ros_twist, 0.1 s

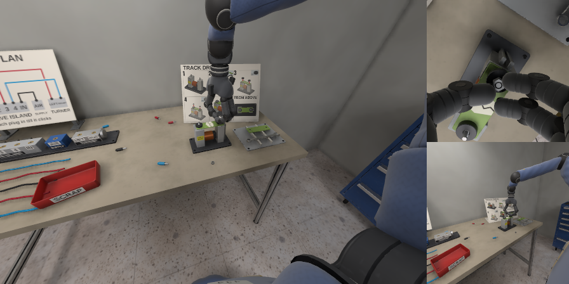R 632 -170 121, 0 0 -100, -87 -50 0, 2, tips 0 -14 159, 15 14 161, -15 7 158. Base. Head -14 40. Camera 137 -25 434, 74 -18 -64, -24 -97 0

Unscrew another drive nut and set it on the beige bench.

twist: {linear: {x: -0.009, y: -0.012, z: 0.000}, angular: {x: 0.00, y: 0.00, z: 1.78}}
gripper: {position: 0.000}
thumb: {thumb_x: 0.000, thumb_y: 0.000, thumb_z: 0.000}
index: {index_x: 0.000, index_y: 0.000, index_z: 0.000}
middle: {middle_x: 0.000, middle_y: 0.000, middle_z: 0.000}
cmd_vel: {linear: {x: 0.000, y: 0.000}, angular: {z: 0.00}}
head: {pan: 0.00, tilt: 0.00}
